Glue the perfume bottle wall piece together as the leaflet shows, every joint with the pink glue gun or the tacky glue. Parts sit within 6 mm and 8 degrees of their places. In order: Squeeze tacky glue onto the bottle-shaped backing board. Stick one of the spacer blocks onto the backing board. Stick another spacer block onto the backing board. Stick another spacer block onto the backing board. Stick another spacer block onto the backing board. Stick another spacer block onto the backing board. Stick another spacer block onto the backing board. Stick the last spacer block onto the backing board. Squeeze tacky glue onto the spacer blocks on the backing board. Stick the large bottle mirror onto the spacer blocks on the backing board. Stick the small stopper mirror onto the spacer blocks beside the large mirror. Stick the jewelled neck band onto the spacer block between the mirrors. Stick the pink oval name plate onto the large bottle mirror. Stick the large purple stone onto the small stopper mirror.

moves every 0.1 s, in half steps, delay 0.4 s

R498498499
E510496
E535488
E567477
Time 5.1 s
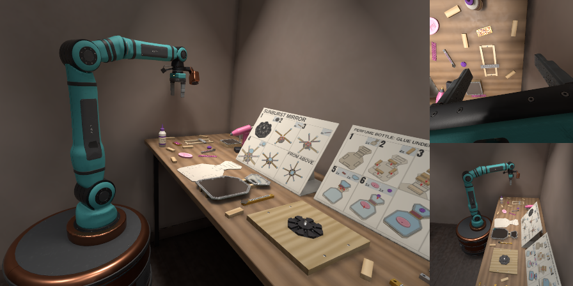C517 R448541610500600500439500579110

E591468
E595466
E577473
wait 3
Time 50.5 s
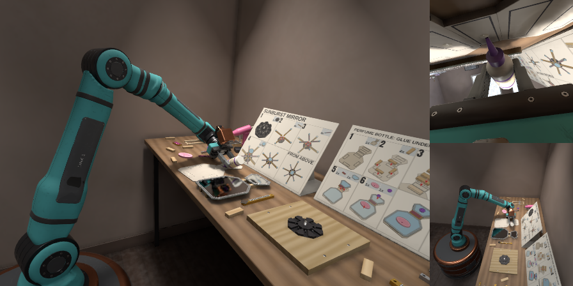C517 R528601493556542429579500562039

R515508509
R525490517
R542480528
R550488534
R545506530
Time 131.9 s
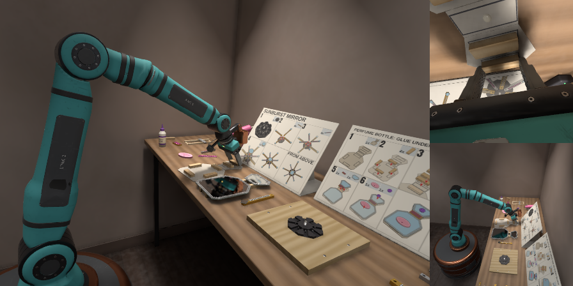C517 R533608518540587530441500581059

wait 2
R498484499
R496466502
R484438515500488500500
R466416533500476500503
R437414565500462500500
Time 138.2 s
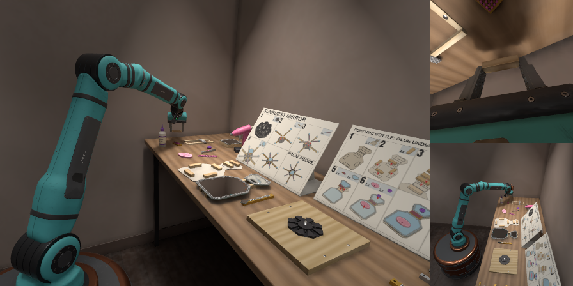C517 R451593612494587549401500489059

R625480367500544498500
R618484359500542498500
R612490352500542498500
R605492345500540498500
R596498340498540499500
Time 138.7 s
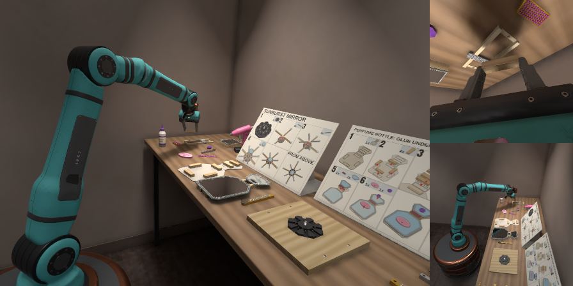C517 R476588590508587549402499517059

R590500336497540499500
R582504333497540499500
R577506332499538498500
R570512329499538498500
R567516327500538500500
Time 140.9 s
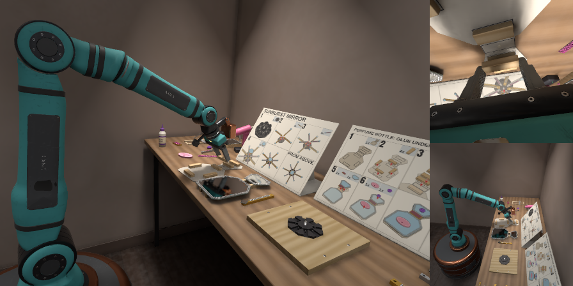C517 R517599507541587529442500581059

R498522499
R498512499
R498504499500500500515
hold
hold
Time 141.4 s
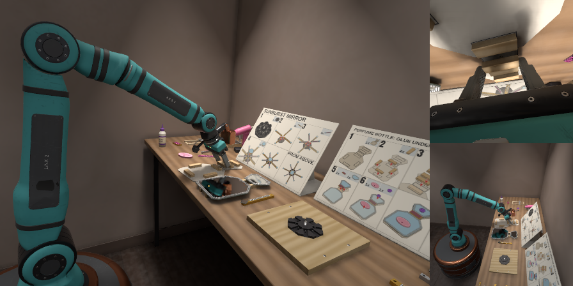C517 R517607507541587529441500581059

hold
hold
hold
R498484499
R497468500500502503500
R486440505504512515500
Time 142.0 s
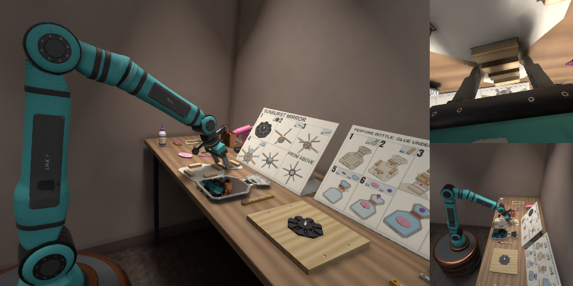C517 R517608507541587529441500581074

R469420512509526531500
R439416528515542552500
R409426546519554567500
R383442563521560578500
R364456577520564582500
R353466586521564583500
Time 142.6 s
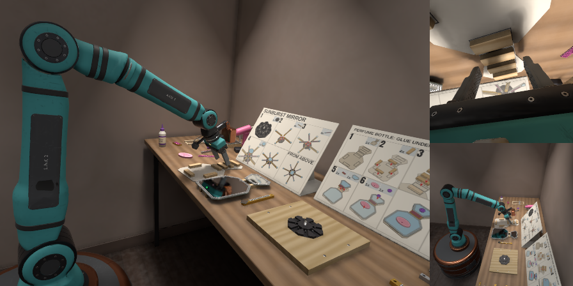C517 R515599508535589529448493585074

R346474592522564582500
R343480597523564584500
R342484601524564583500
R344488607523564585500
R347492611523564583500
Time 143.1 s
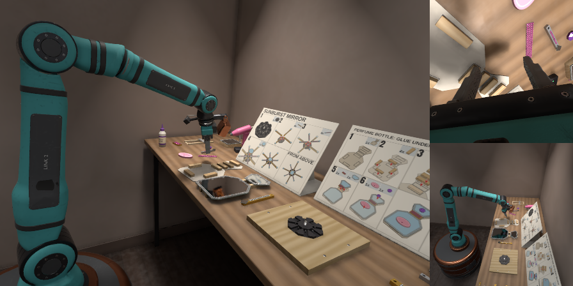C517 R492590522500594534498466594074

R350498614523564585500
R357502614522564581500
R374508611522560576500
R394512603520554569500
R421514586516542555500
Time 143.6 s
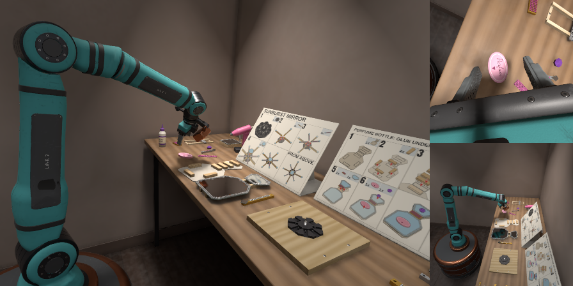C517 R462587542471579555556468576074

R447516568511530538500
R468514546506518522500
R482510531
hold
hold
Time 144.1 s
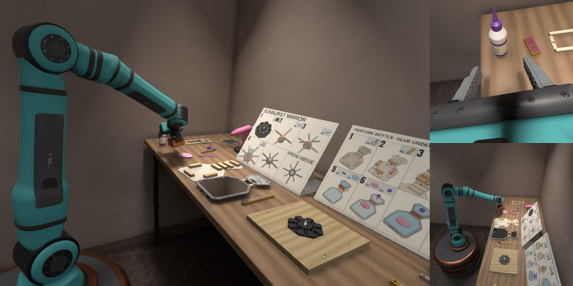C517 R440589563464554576588495546074

hold
hold
R491504516
R483512534
R474520552502500501500
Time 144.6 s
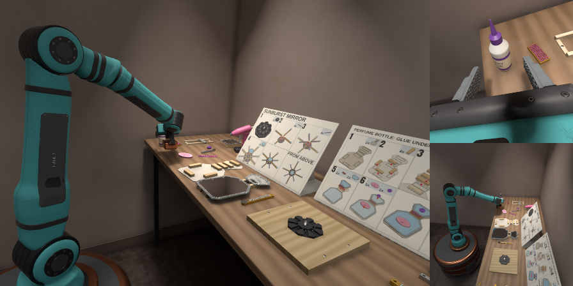C517 R437591568465550579591500541074

R471524559
R474520552
R482514540
R488506521
hold
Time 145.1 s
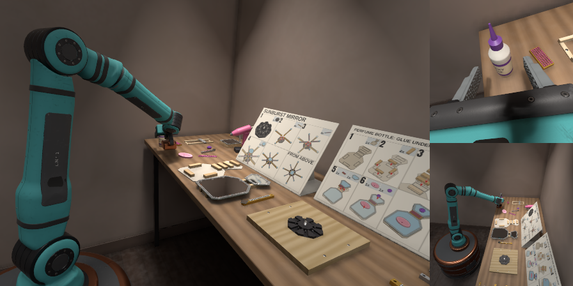C517 R433594575464550579591500541074

hold
hold
R498496499500500500460
R500496500500500500460
R501496498500500500460
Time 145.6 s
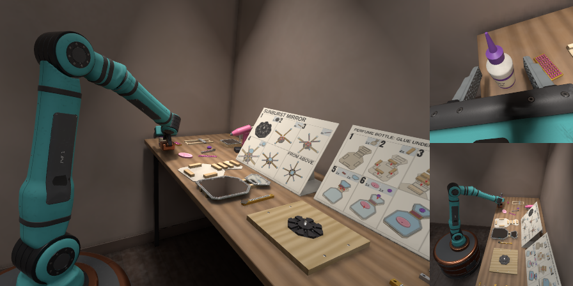C517 R431596580464550579591500541074

R501498498500500500460
R499498497500500500490
R499498497500500500490
R499496497500500500490
R499484497
R502470496498500499500
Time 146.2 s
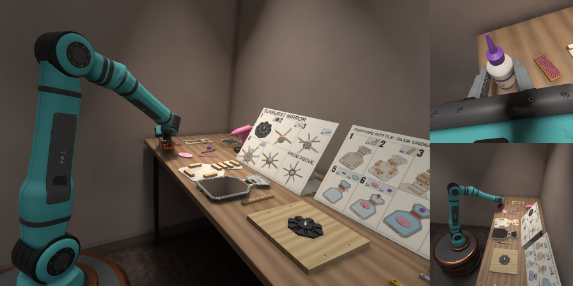C517 R431596580464550579591500541039

R505446494492500494500
R513430486483498490500
R535434472467498481500
R563446454453496472500
R599464433440496463500
R628478417432496457500
R647492403429496454500
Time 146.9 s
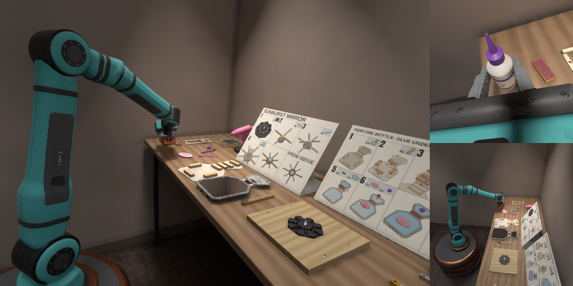C517 R433588579466558574591499542039

R655498396427496454500
R659504393428496456500
R661506393430496456500
R660510394432496458500
R659508392432496457500
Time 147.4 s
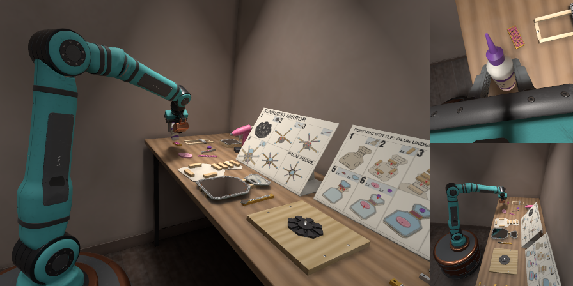C517 R455584564484590541588494547039

R657510393432496458500
R658510392431496459500
R657510395432496458500
R655510395431496459500
R655508394429494456500
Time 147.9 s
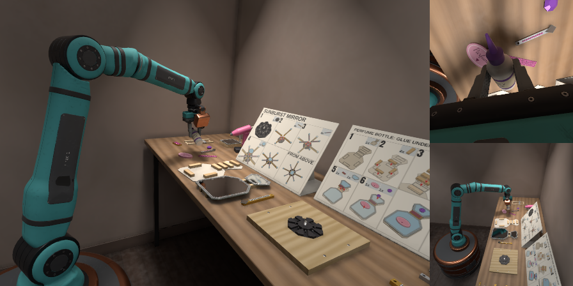C517 R486586544510599497585493552039

R654508396426494455500
R646506401423494454500
R632504412425494454500
R598500433434494459500
R564496458448496469500
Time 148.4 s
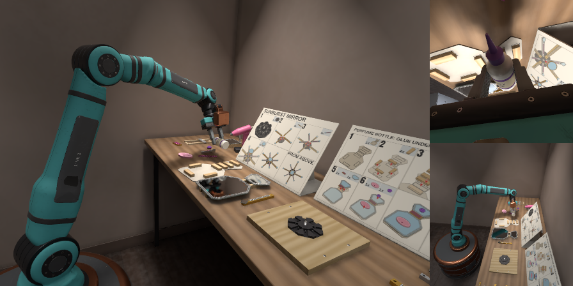C517 R517588523537581455581495558039

R533494477467498480500
hold
hold
hold
R500498497498500499500
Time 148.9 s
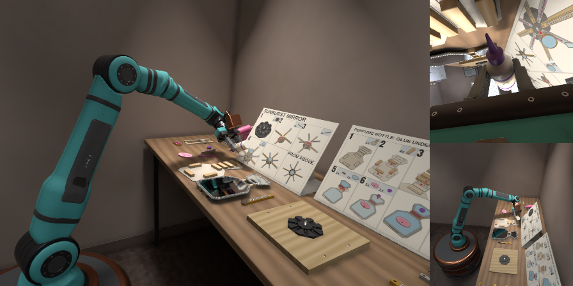C517 R536588511555546430579499562039

hold
hold
R511512483
R521526470
R529538459
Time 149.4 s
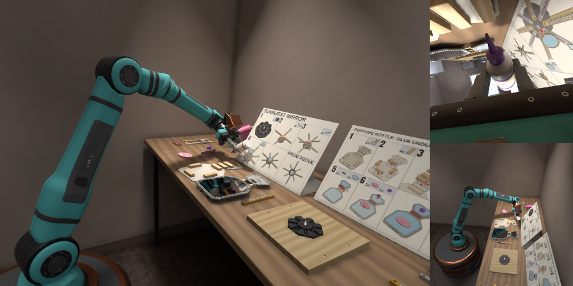C517 R537588511556542429579500562039

R531538461
R519536472
R511530483
R503520492
R497508495
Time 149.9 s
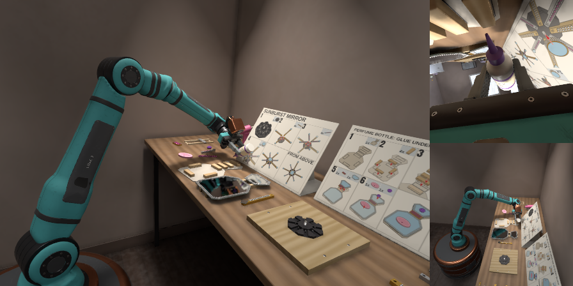C517 R541593506556542429579500562039

R476490481
R455480467
R445488460
R450502463
R469514475499500502500
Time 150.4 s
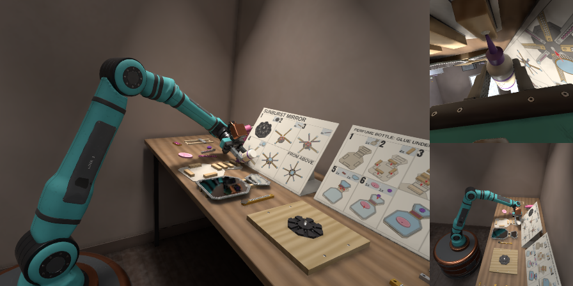C517 R541597504556543429579500562039

R481508485
R475490480
R461480472
R455488467
R458504469
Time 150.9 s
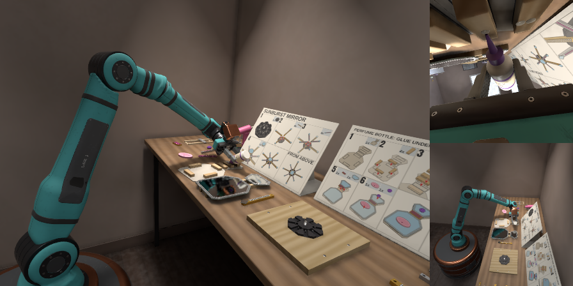C517 R533597498556542429579500562039

R473514479
R484508488
R478490483
R469480475
R462488470
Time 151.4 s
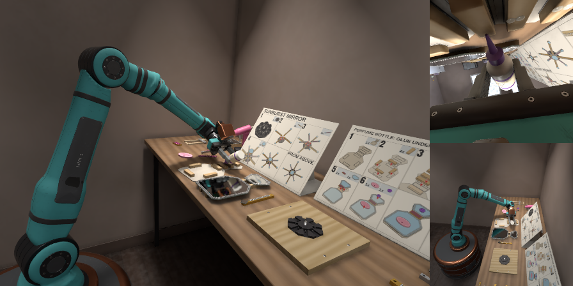C517 R526597493556542429578500562039

R465504473
R478512483
R486508492
R477492497
R457478499
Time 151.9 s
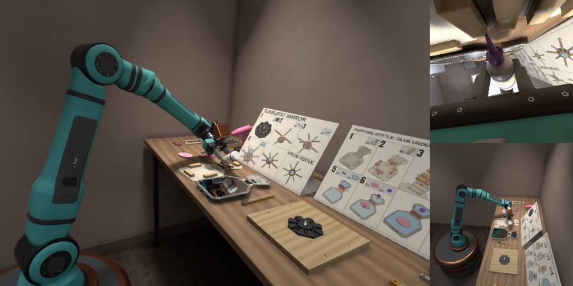C517 R521596489556542429578500562039

R432476502
R413482503
R402490504
R402498504
R416508502
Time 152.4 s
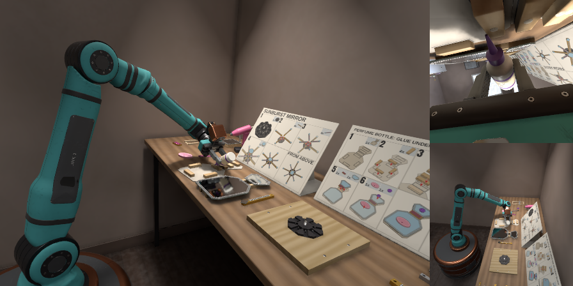C517 R515595488556542429579500562039

R438520501
R463520499
R481510495
R489490479
R489478459
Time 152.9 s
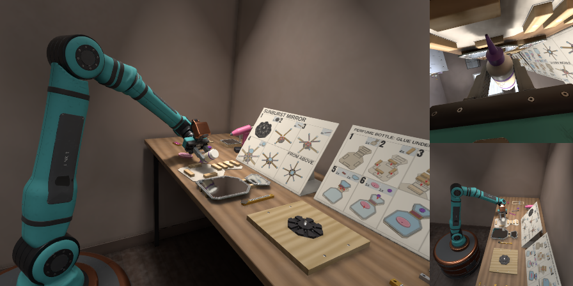C517 R498596489556542429578500562039

R487476436
R485484419
R484492411
R482498410
R485508422
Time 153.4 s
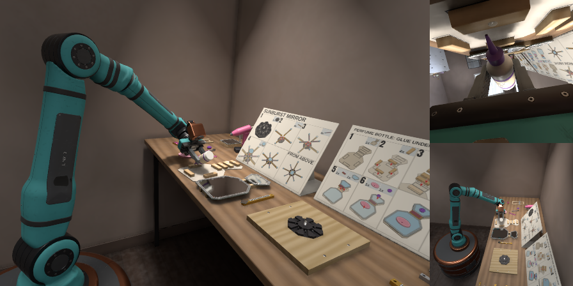C517 R494595485556542429579500562039

R489518440
R493520464
R499510482
R516490492
R538476494
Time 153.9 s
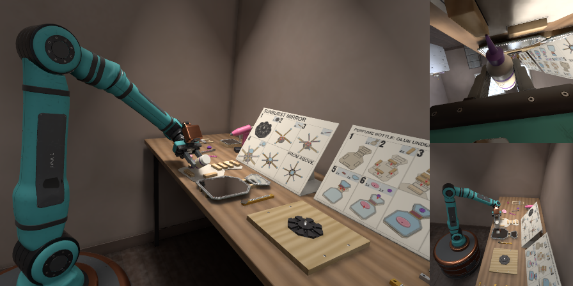C517 R492596469556542429578500562039

R562476493
R579484491
R589492491
R590498492
R576510494
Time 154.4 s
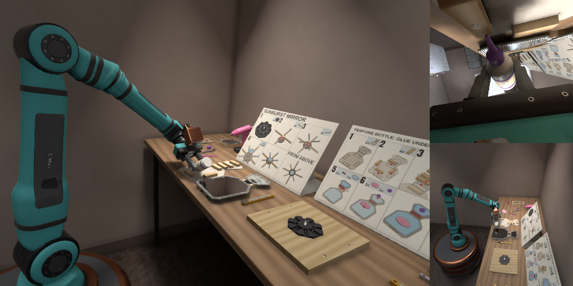C517 R496595466556542429579500562039

R558518494
R535520497
R517508498
R506490499
R501476498
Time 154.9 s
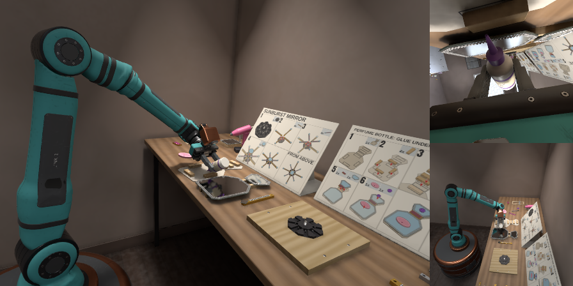C517 R512596465556542429579501562039

R498474499
R498482499
hold
hold
hold
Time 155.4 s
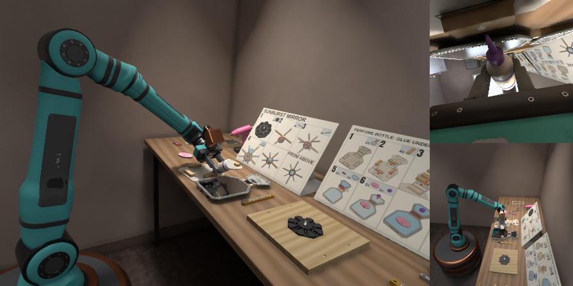C517 R514595465556542429579500562039

R500486497
R501474493
R509460469
R519454441
R532464408
R539480388
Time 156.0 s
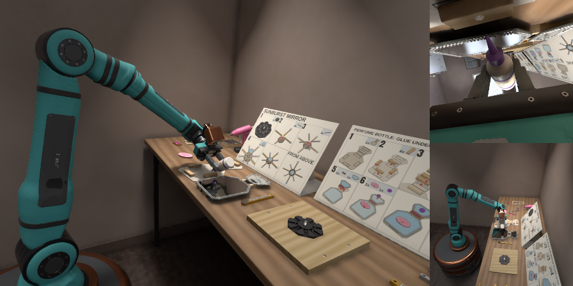C517 R514593465556542429579500562039

R537494394
R527502417
R515502448
hold
hold
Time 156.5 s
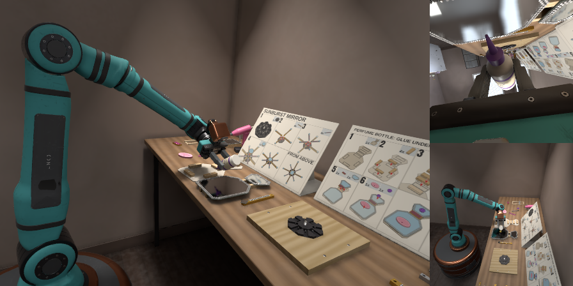C517 R520587449556543429579500562039

hold
hold
R508512486
R515526474
R521536463
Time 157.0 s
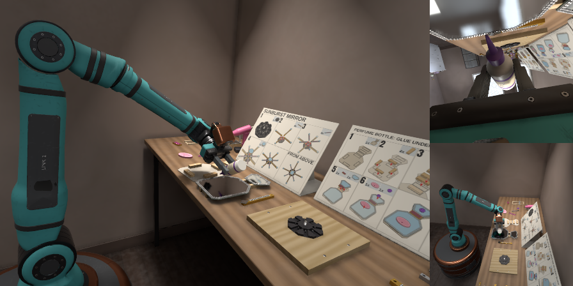C517 R522588443556542429579500562039

R521538463
R514534473
R507530485
hold
R501508498
R515490507
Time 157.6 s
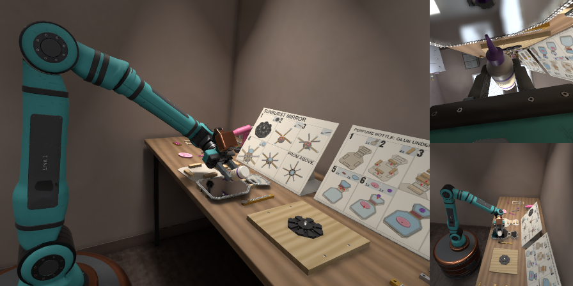C517 R526594437556542429579500562039

R536480518
R565478534
R588482547
R604490556
R611494559
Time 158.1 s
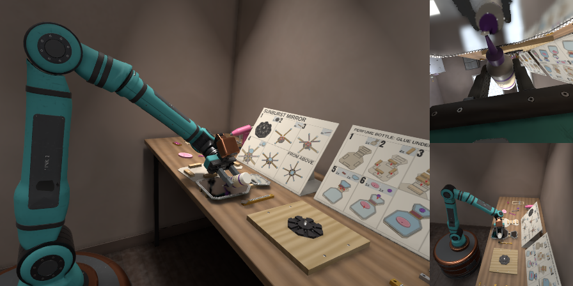C517 R527596437556542429579500562039

R613496560
R610498558
R590510547
R563520534
R534518519
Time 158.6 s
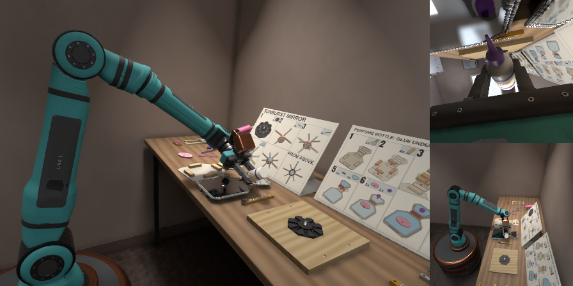C517 R545594446555543428579501562039

R514508508
R505488504
R500476500
R498474499
hold
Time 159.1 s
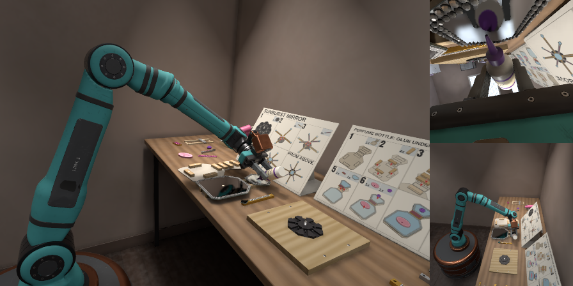C517 R560597454556542429579501562039

hold
hold
hold
R497486500502500501500
R493474505505498507500
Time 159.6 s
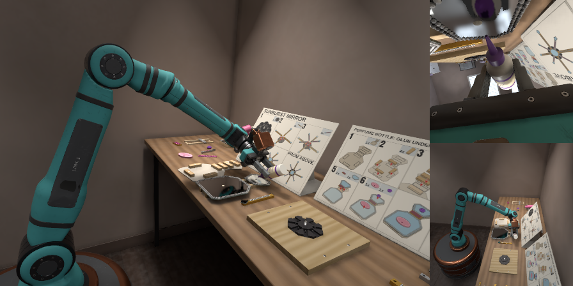C517 R561594454556542429579500562039

R475458526515496520500
R449450549525494533500
R418450580533492545500
R393456603538490552500
R377466619539490553500
R369474627539490552500
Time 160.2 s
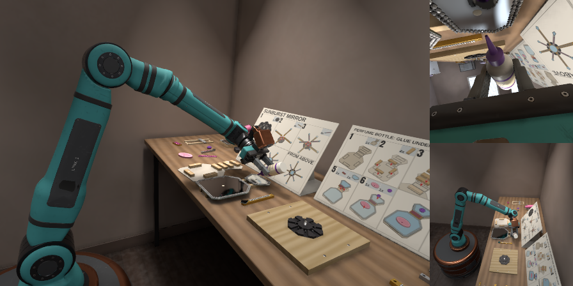C517 R559590456554548431578502563039

R364480630538490550500
R362482631535492550500
R362486631534492548500
R362488634535492547500
R361492632534492548500
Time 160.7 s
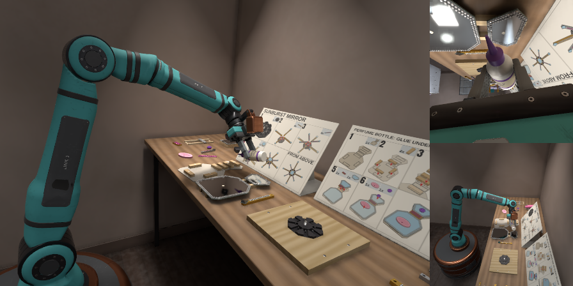C517 R538583477537578449572511569039

R360492632533492546500
R360494632533492545500
R359494632532492546500
R360496630533492546500
R360496630533492545500
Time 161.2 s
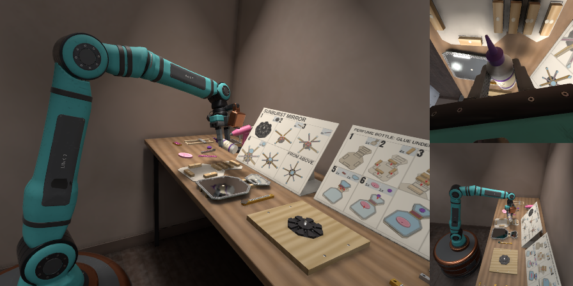C517 R512581502512595471563516576039

R361500629532492546500
R360500629534494547500
R360502630533494548500
R361504630534494549500
R361506628535492549500
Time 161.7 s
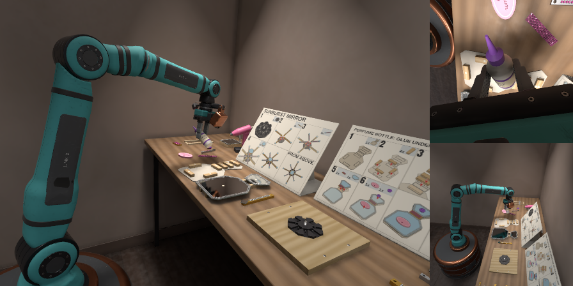C517 R485581528484598491553516583039

R362510627537492551500
R363514627538492552500
R364520623540492554500
R378532613542492558500
R393544596540490557500
